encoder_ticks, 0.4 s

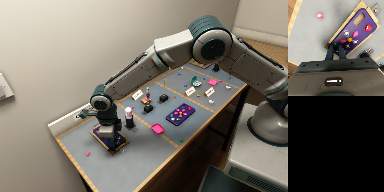R joints -38 51 -8 78 8 52 -3, 576 338 28, 1 0 -100, 51 -86 0, 15. Torso joints 524. Base. Camera 205 657 611, 44 -66 -61, -85 -53 -4
1617,2623,1959,2933,2135,2637,2019,15,524,0,0,2048

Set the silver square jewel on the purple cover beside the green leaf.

1626,2554,1953,2935,2129,2697,2024,15,524,0,0,2048
